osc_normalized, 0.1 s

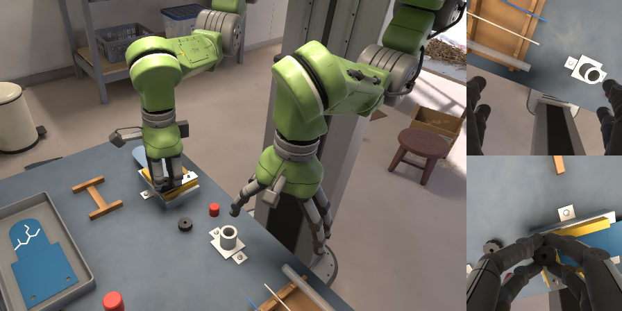R 393 -61 885, 0 0 -100, -42 -91 0, 0, tips 18 -8 148, 18 8 147, -18 10 147, -18 -10 147. L 360 198 943, 0 0 -100, 23 -97 0, 126, tips 18 74 147, 18 -74 147, -18 -74 147, -18 74 147. Base. Camera 705 375 1377, -60 -50 -62, -67 74 5

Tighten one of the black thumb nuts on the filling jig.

[0.000, 0.005, 0.001, 0.000, -0.001, -0.343, 1.00, 0.001, 0.032, -0.011, 0.000, -0.047, -0.018, 0.000, -0.044, -0.018, 0.000, 0.046, -0.016, 0.000, 0.000, 0.000, 0.000, 0.000, 0.000, -1.00, 0.000, 0.000, 0.000, 0.000, 0.000, 0.000, 0.000, 0.000, 0.000, 0.000, 0.000, 0.000, 0.000, 0.000, 0.000]
